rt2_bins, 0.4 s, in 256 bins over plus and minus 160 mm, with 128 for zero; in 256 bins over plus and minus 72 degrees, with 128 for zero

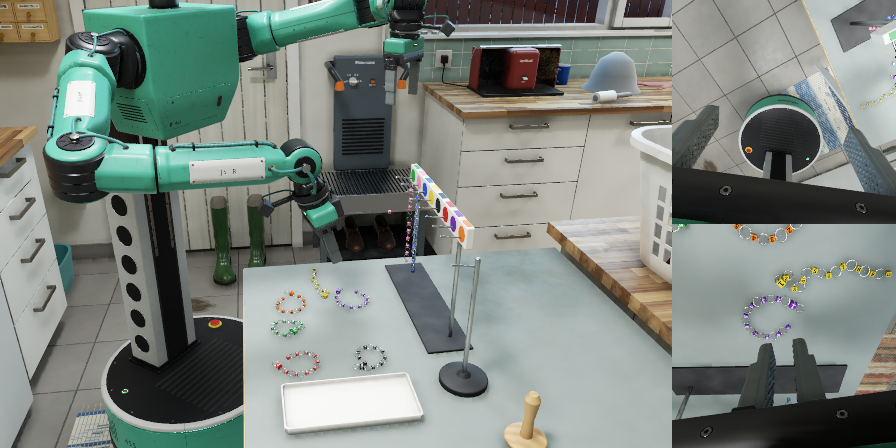R 658 -213 100, 23 20 -95, -75 66 -4, 16. L 652 99 359, 0 0 -100, 0 -100 0, 110. Camera 1166 -1087 640, -45 78 -42, 87 50 1

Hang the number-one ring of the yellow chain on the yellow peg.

0 124 121 105 121 146 76 217 128 128 128 128 128 128 0
